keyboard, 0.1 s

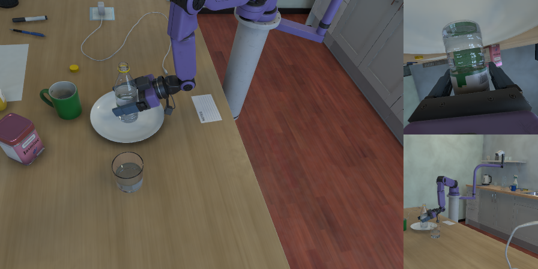R -167 659 617, -92 35 -16, 17 0 -99, 80. Camera 742, 11 78 61, 99 -13 0

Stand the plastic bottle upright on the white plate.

> z14
